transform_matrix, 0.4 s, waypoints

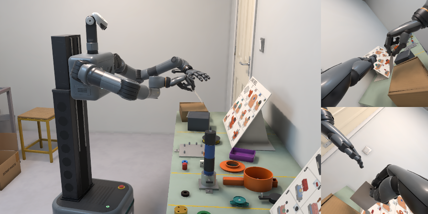R 606 133 175, 74 19 -64, 62 16 76, 0, tips 17 40 123, 24 54 124, 6 53 123, -14 42 56. L 619 279 160, 37 -38 -85, -59 61 -53, 19, tips 61 -98 79, 32 -129 110, 6 -138 114, -21 -136 105. Base. Camera 867 -1695 582, -23 93 -27, 97 24 0
right matrix: -0.253 0.623 0.740 0.606 0.968 0.164 0.192 0.133 -0.002 0.765 -0.645 0.175; gripper: 0.000; thumb: 0.017 0.040 0.123; index: 0.024 0.054 0.124; middle: 0.006 0.053 0.123; ring: -0.014 0.042 0.056
left matrix: -0.717 -0.591 0.371 0.619 -0.697 0.608 -0.379 0.279 -0.001 -0.530 -0.848 0.160; gripper: 0.019; thumb: 0.061 -0.098 0.079; index: 0.032 -0.129 0.110; middle: 0.006 -0.138 0.114; ring: -0.021 -0.136 0.105
base: 0.000 0.000 0.000

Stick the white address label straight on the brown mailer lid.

right thumb: 0.016 0.046 0.121; index: 0.024 0.049 0.123; middle: 0.006 0.050 0.122; ring: -0.013 0.042 0.057
left matrix: -0.717 -0.591 0.370 0.619 -0.697 0.608 -0.379 0.279 -0.001 -0.530 -0.848 0.160; gripper: 0.000; thumb: 0.025 -0.045 0.082; index: 0.023 -0.051 0.125; middle: 0.006 -0.044 0.077; ring: -0.013 -0.041 0.069
